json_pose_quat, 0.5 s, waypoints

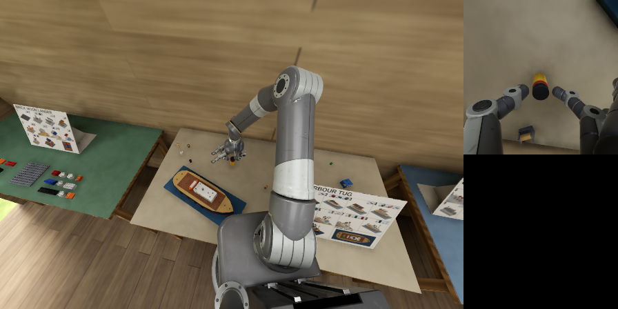R 577 76 71, 0 5 -100, 7 100 5, 41, tips 0 -33 176, 30 121 160, 0 31 178, -30 121 160. Base. Camera 12 148 925, 57 -7 -82, -12 -99 0
{"arm": {"position": [0.577, 0.076, 0.071], "rotation": [0.001, 0.036, 0.999, 0.025], "gripper": 0.041, "thumb": [0.000, -0.033, 0.176], "index": [0.030, 0.121, 0.160], "middle": [0.000, 0.031, 0.178], "ring": [-0.030, 0.121, 0.160]}, "base": [0.000, 0.000, 0.000]}

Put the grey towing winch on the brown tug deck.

{"arm": {"position": [0.577, 0.075, 0.102], "gripper": 0.042, "thumb": [0.000, -0.034, 0.176], "index": [0.030, 0.124, 0.157], "ring": [-0.030, 0.125, 0.157]}}
